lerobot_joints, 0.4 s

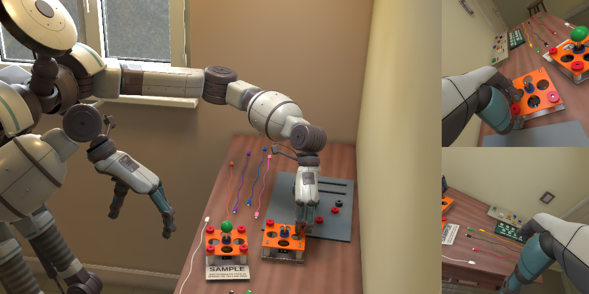R joints 83 65 -30 126 -113 98 -135, 618 -331 319, 0 0 -100, 100 0 0, 119, tips 21 -14 152, 30 130 154, 6 130 155. L joints 105 41 -85 75 104 -56 -37, 856 166 71, -1 1 -100, -43 90 2, 31, tips 22 -32 153, 34 -84 154, 9 -82 154. Torso joints 466. Base. Camera 1216 -1279 1059, -35 82 -45, 92 40 1
{"right_j1.pos": 82.6, "right_j2.pos": 65.5, "right_j3.pos": -29.8, "right_j4.pos": 125.8, "right_j5.pos": -112.5, "right_j6.pos": 97.8, "right_j7.pos": -135.0, "right_grip.pos": 100, "right_thumb_x.pos": 21.3, "right_thumb_y.pos": -13.6, "right_thumb_z.pos": 151.9, "right_index_x.pos": 30.0, "right_index_y.pos": 129.6, "right_index_z.pos": 153.6, "right_middle_x.pos": 5.7, "right_middle_y.pos": 130.3, "right_middle_z.pos": 154.5, "left_j1.pos": 104.6, "left_j2.pos": 40.7, "left_j3.pos": -85.0, "left_j4.pos": 75.1, "left_j5.pos": 104.3, "left_j6.pos": -56.5, "left_j7.pos": -37.3, "left_grip.pos": 26, "left_thumb_x.pos": 21.6, "left_thumb_y.pos": -32.2, "left_thumb_z.pos": 152.9, "left_index_x.pos": 33.7, "left_index_y.pos": -84.1, "left_index_z.pos": 154.1, "left_middle_x.pos": 8.7, "left_middle_y.pos": -82.4, "left_middle_z.pos": 154.1, "t1.pos": 465.7, "forward.pos": 0.0, "left.pos": 0.0, "turn_left.pos": 0.0}

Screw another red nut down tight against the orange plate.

{"right_j1.pos": 82.7, "right_j2.pos": 65.4, "right_j3.pos": -29.9, "right_j4.pos": 125.8, "right_j5.pos": -112.6, "right_j6.pos": 97.9, "right_j7.pos": -135.0, "right_grip.pos": 100, "right_thumb_x.pos": 21.2, "right_thumb_y.pos": -13.5, "right_thumb_z.pos": 151.9, "right_index_x.pos": 30.0, "right_index_y.pos": 129.5, "right_index_z.pos": 153.6, "right_middle_x.pos": 5.7, "right_middle_y.pos": 130.2, "right_middle_z.pos": 154.5, "left_j1.pos": 108.8, "left_j2.pos": 44.2, "left_j3.pos": -93.0, "left_j4.pos": 88.7, "left_j5.pos": 72.5, "left_j6.pos": -48.7, "left_j7.pos": 23.5, "left_grip.pos": 24, "left_thumb_x.pos": 21.7, "left_thumb_y.pos": -34.5, "left_thumb_z.pos": 152.9, "left_index_x.pos": 33.3, "left_index_y.pos": -84.5, "left_index_z.pos": 155.0, "left_middle_x.pos": 8.6, "left_middle_y.pos": -81.9, "left_middle_z.pos": 154.1, "t1.pos": 465.6, "forward.pos": 0.0, "left.pos": 0.2, "turn_left.pos": 0.0}
